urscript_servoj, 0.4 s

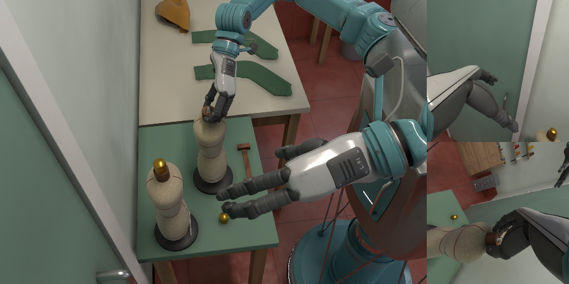R joints 107 64 -88 117 107 -45 -53, 495 -166 291, 51 13 -85, -7 99 12, 35, tips 15 21 124, 24 71 125, 7 72 125. L joints 18 141 32 124 94 -49 123, 463 202 558, 59 -46 -67, -74 -64 -21, 96, tips 15 12 123, 21 -106 124, 4 -106 125. Torso joints 278. Base. Camera 535 466 967, -4 -62 -78, -99 12 -4
servoj([1.8593, 1.1245, -1.5411, 2.0487, 1.8750, -0.7800, -0.9287]) # right
rq_move(162) # right
set_thumb([0.015, 0.021, 0.124]) # right
set_index([0.024, 0.071, 0.125]) # right
set_middle([0.007, 0.072, 0.125]) # right
servoj([0.3152, 2.4575, 0.5652, 2.1686, 1.6405, -0.8593, 2.1391]) # left
rq_move(0) # left
set_thumb([0.015, 0.012, 0.123]) # left
set_index([0.021, -0.106, 0.124]) # left
set_middle([0.004, -0.106, 0.125]) # left
set_torso([0.278])
set_base([0.000, 0.000, 0.0000])

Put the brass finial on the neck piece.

rq_move(126) # right
set_thumb([0.015, 0.016, 0.124]) # right
set_index([0.024, 0.078, 0.126]) # right
set_middle([0.007, 0.078, 0.125]) # right
set_base([0.000, 0.000, 0.0002])
